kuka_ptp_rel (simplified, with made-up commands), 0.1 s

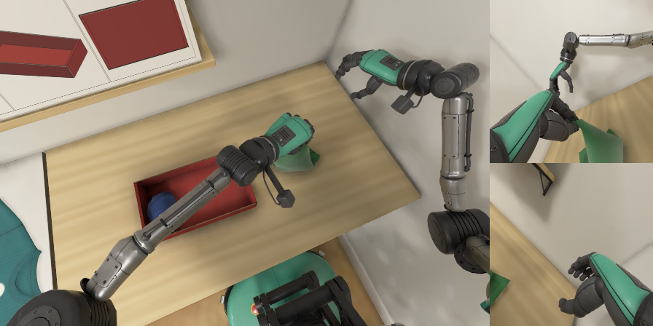R joints 29 28 9 107 43 -75 -12, 588 -311 197, 34 10 -94, 90 26 35, 50, tips 15 14 124, 21 79 125, 4 79 125, -13 80 122, -28 82 110. L joints 85 32 -90 101 90 -18 -12, 488 -129 179, 15 -50 -86, -25 82 -52, 0, tips 15 -38 125, 20 -51 126, 5 -50 125, -12 -47 122, -28 -48 109. Torso joints 240. Base. Camera 300 103 676, 35 -14 -93, -38 -93 0

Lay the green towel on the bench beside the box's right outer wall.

L: PTP_REL {A1 -0.40, A2 0.47, A3 -1.07, A4 1.33, A5 -3.25, A6 0.27, A7 2.62}
